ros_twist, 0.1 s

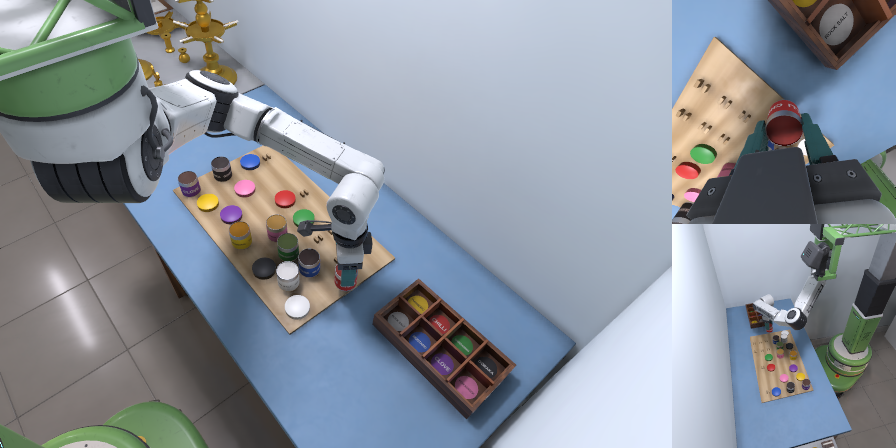R 663 -69 94, 0 0 -100, -58 -81 0, 49. Base. Camera 279 -461 935, 42 47 -78, 77 -64 3

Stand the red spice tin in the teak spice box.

twist: {linear: {x: 0.097, y: -0.197, z: 0.060}, angular: {x: 0.01, y: 0.00, z: -0.15}}
gripper: {position: 0.040}
cmd_vel: {linear: {x: 0.000, y: 0.000}, angular: {z: 0.00}}
